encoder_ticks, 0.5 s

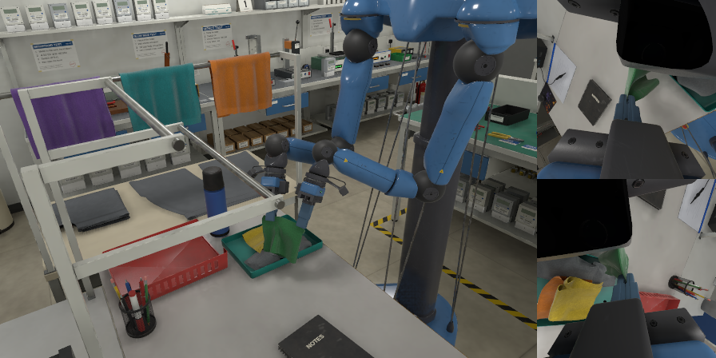R joints -9 7 109 17 -91 -113, 537 -77 190, 35 35 -87, 72 50 49, 3. L joints -40 6 109 -26 -97 -25, 479 8 190, 49 16 -86, -72 -49 -50, 2. Torso joints 732. Base. Camera 1033 823 834, -43 -78 -45, -86 50 -5
1943,2128,3283,2239,1016,764,3,1594,2117,3293,1753,945,1758,2,732,0,0,2048

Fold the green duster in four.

2011,2063,3326,2222,1138,825,2,1569,2145,3224,1732,1075,1657,5,732,0,0,2048
